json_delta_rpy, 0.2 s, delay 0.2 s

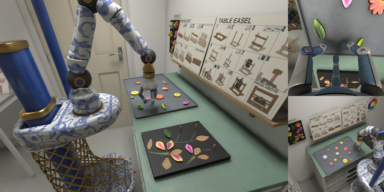R 400 -26 62, 0 0 -100, 91 -41 0, 35, tips 0 -26 147, 22 13 146, -22 13 146. Base. Camera 260 -673 470, 14 86 -49, 98 -20 -6

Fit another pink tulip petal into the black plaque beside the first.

{"arm": {"position": {"x": 3.6, "y": 32.3, "z": -1.1}, "rotation": {"roll": -0.1, "pitch": -0.3, "yaw": 1.7}}}
